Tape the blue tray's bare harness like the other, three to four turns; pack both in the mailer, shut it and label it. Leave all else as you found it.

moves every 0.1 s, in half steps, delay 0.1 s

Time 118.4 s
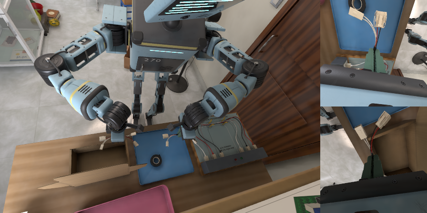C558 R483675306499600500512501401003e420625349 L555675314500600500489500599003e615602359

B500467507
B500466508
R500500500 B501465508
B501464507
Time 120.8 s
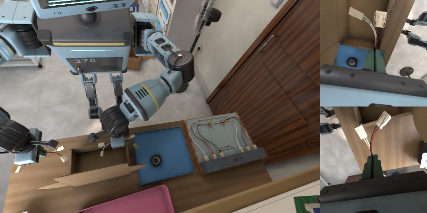C558 R414675284499600500525501403003e346625319 L484675302500600500476500597003e538602354

B501486503
B501488503
B500491502
B500494501
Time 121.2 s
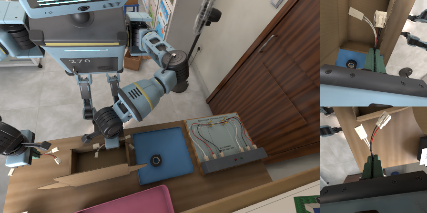C558 R410675282499600500526501403003e342625316 L480675301500600500475500597003e533602353

hold
hold
L484506490498504498500
L462512483496508498500
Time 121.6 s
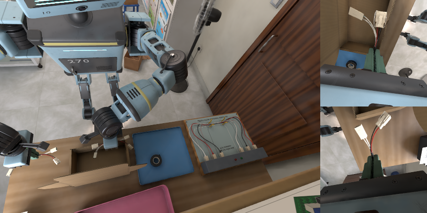C558 R410675282499600500526501403003e341625316 L479676300500600499476501597003e531602352

L435520471498504498500
L423528464500496500500
L441548467500492502500
L471568473500492502500
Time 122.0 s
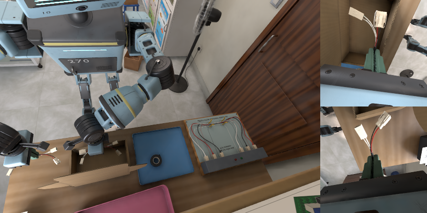C558 R410675282499600500526501403003e341625316 L465682293501600499475501597003e518608346

L493582476500494502500
L503586478
L506586480
L504580482
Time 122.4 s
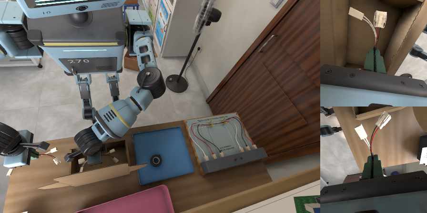C558 R410675282499600500526501403003e341625316 L465701289500600500473500596003e513621343

L504566488e480538494
L502550494
L500540496
L500536498
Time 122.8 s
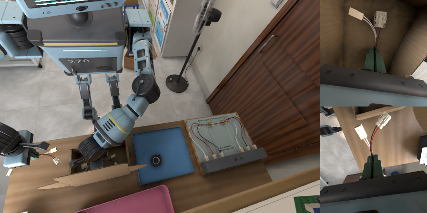C558 R410675282499600500526501403003e341625316 L465713287500600500473500596003e509628342

L500520500
L500508502500500500511
hold
hold
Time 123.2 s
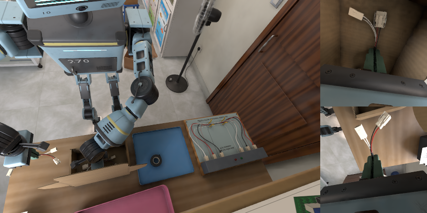C558 R410675282499600500526501403003e341625316 L465716287500600500473500596014e509630342

hold
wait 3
L500496500
L500480500
L500458502
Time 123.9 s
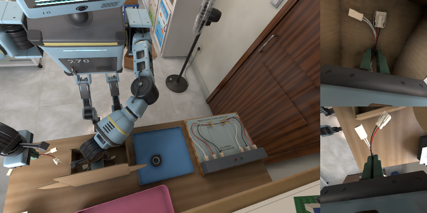C558 R410675282499600500526501403003e341625316 L465714287500600500473500596014e509629342

L498436508
L496420514
L496406520
R504500502 L497400522502500502522
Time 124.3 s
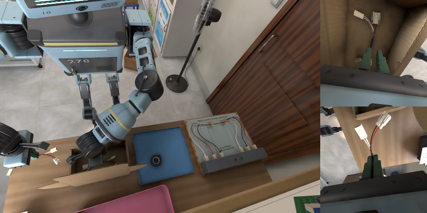C558 R410675282499600500526501403003e341625316 L465697289500600499473501596014e514618343

R522502505502498498500 L507400522502496516500
R544504509504496498500 L523410521503494530500e579460528
R576508516506494498500 L540432515505490546500
R603510522506494496500 L550452509505486558500
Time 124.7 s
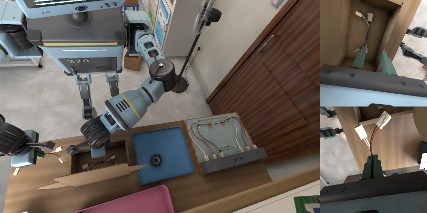C558 R419676284500600503528503404003e349626313 L469678294480598500469493595036e530610350

R617512523506496498500e593504476 L554468505505482564500
R623512523e606500480 L552470503503482564500
R623510523498500500500e610502487 L552470501501478562500
R621514523494502500500e610504495 L552468499501474560500
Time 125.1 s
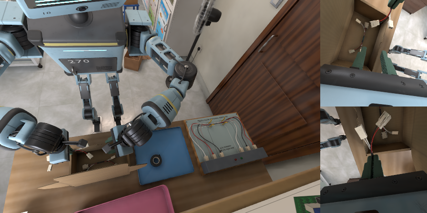C558 R445679290501600506530505405003e371627309 L480671294438579496463476589036e553621363

R606524520492504500500e600506502 L550468497501472558500
R586542516492504502500 L548472495501470556500
R548562509494502500500 L548472493501466554500
R516582504 L550472493503462552500
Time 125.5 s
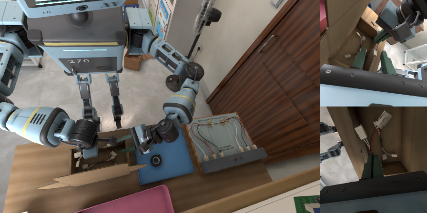C558 R464687293499600500527500404003e388631311 L492664294415547478456459580036e565634377

R498592500 L550474491503458548500
R498588500e502542506 L548474489505456546500
R498574500e504532506 L550478489507456546500
R500556498 L550480489509454544500
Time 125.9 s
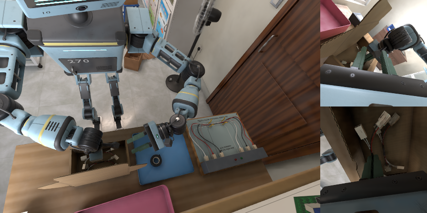C558 R464706293500600500527500404003e389640312 L503659292415518451451440563036e571643392

R500544500 L550484487511452542500
R500538500 L548488487515452540500
R500522500 L546490487519450536500
R500506500500500500511 L546490487523450533500
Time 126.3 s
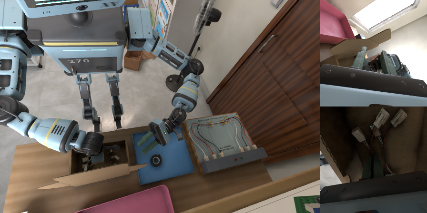C558 R464714293500600500527500404003e390644313 L513656289436503423453420537036e574648403

L544494487525452533500
R498500500 L542500487529454531500
L540504487533454529500
R500496500 L538504487537456529500e506466490
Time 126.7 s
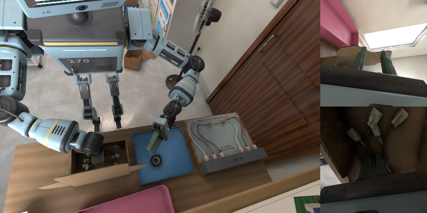C558 R463713293500600500527500404014e390644313 L522655287465509407467406504036e576645406

R500480500 L534508489541460529500e504464482
R500458500 L530512491545464527500e501462476
R500434500 L526514491549468529500
R500416498 L520518492551472529500
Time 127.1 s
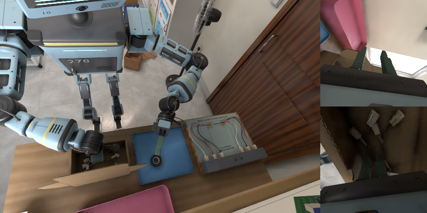C558 R464705293500600500527500404014e389640312 L529657285486534407492406467036e576637401

R498404498e494446490 L514520494551476529500
R494396496498496500522e488438492 L510520494553482531500
R472400485492482498500 L504520494553488535500
R445412469488468496500 L498522494553492537500
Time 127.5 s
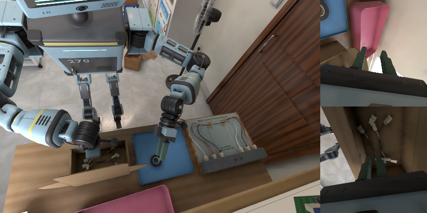C558 R461683292501600497533497406028e385628310 L532662283487564424519427435036e573630393

R421434458482454496500 L492526494553498537500
R411448452478444495500 L486520492551504541500
R413460450476440495500e394480508 L480520492547510543500
R419464452476440495500e396482516 L478522493543514545500
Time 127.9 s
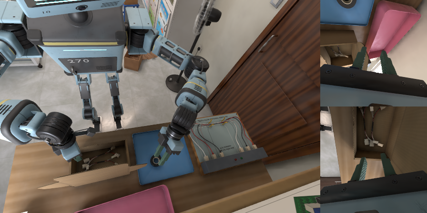C558 R443671282509598484566482427036e364623310 L529667282463580453534464413036e568630381

R427466454476440495500 L478520493537518545500
R431468456476440495500 L478516493531518541500
R437474457478440495500 L482514494523514531500
R443476461478440493500 L488508496515508522500
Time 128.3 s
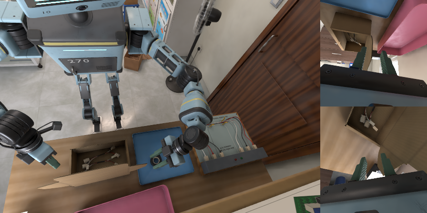C558 R428664272523594474589469467036e344622315 L524670280435573478528495404036e558635369

R451480463476440493500 L494504498
R457482465474442495500 L500500498502500502500
R463484467476442495500e459506523 L502500500
R467488469476440495500e463508523
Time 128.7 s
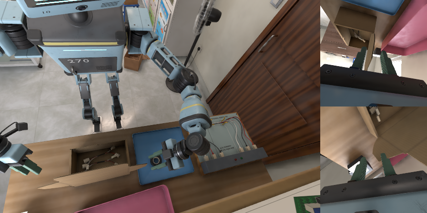C558 R419660264540587472591462514036e332625321 L524671280432571481527500404036e556635367

R473492471476440495500e474514517 L500502500500500500500
R477496475476440495500e482518512 L500500500
R483500476476440495500e494520504
R489500476474440493500e504520498
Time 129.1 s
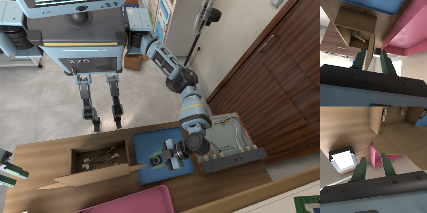C558 R413659258556580479573464558036e328628323 L524671280432570481527500404036e556636367

R498506480474440493500e514520492
R502510482476440495500
R506514484476440495500
R512516486474438495500
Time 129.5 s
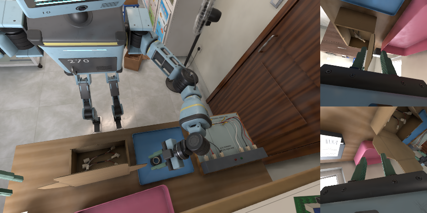C558 R413661254567574493538474589036e333633321 L524671280432571481527500404036e556635367

R516520488474440495500
R522522489476442495500
R524524491476444495500
R526524491478448495500
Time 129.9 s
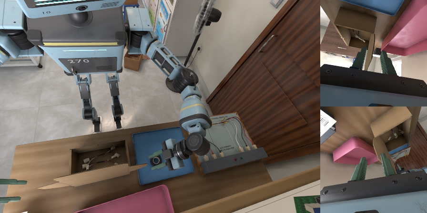C558 R418666252570571511494491599036e346636315 L524671280432571481527500404036e556635367

R520520494484460496500
R514512498488474498500
R506506498494488500500
R500502500498496500500
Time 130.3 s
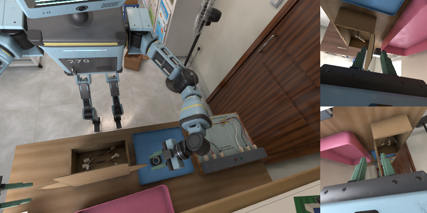C558 R421669251568571519473500596036e355637312 L524671280432571481527500404036e556635367

hold
hold
R508504510500504500500e482500504 L498506498500504500500
R516510520500506500500 L494516496500506500500
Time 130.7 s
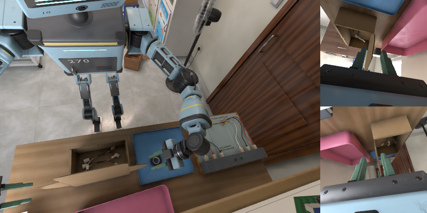C558 R422669252568571519474500596036e354637313 L524671280432570482526500403036e555636367

R524524517 L480528492
R534536511500502500500 L466538491
R540540511 L462542489
R538538509 L464538491
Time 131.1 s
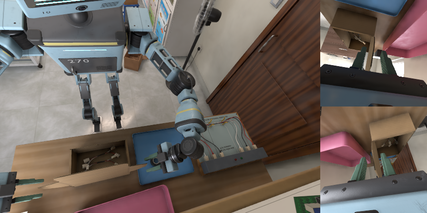C558 R428676256568571517476500597036e353641314 L518679278431570483524500403036e552639364

R528530507 L472528495
R520520506500500500475 L482520496500500500464
R510510502 L490510496
L494504498e498494496
